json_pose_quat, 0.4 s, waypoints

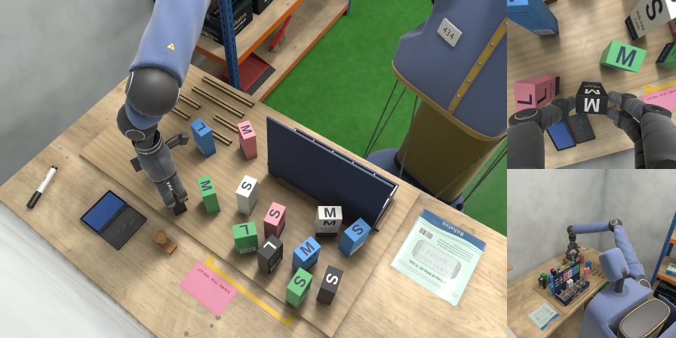R 923 -210 1027, 0 0 -100, 11 99 0, 50, tips 0 -37 176, 15 36 178, -15 36 178. Base. Camera 1016 328 1916, -28 -43 -86, -80 60 -5
{"arm": {"position": [0.923, -0.210, 1.027], "rotation": [0.002, 0.055, 0.999, 0.001], "gripper": 0.050, "thumb": [0.000, -0.037, 0.176], "index": [0.015, 0.036, 0.178], "middle": [-0.015, 0.036, 0.178]}, "base": [0.000, 0.000, 0.000]}

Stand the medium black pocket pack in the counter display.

{"arm": {"position": [0.913, -0.204, 1.102], "rotation": [0.004, 0.042, 0.999, -0.003], "gripper": 0.034, "thumb": [0.000, -0.029, 0.175], "index": [0.015, 0.030, 0.177], "middle": [-0.015, 0.030, 0.177]}}
